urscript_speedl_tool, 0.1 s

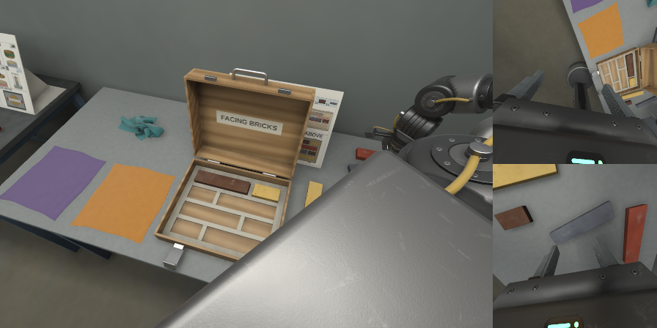R 428 619 419, -1 100 0, 27 1 96, 63. L -507 200 189, 0 100 0, 80 0 61, 110. Base. Head -37 54. Camera 777, 0 81 58, 100 0 0

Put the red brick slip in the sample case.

speedl(in_tool([-0.112, 0.182, -0.009, 0.02, -0.07, -0.01]), a=5) # right
rq_move(100) # right
speedl(in_tool([0.000, 0.000, 0.000, 0.00, 0.00, 0.00]), a=5) # left
rq_move(0) # left
set_base([0.000, 0.000, 0.00])
set_head([0.00, 0.00])
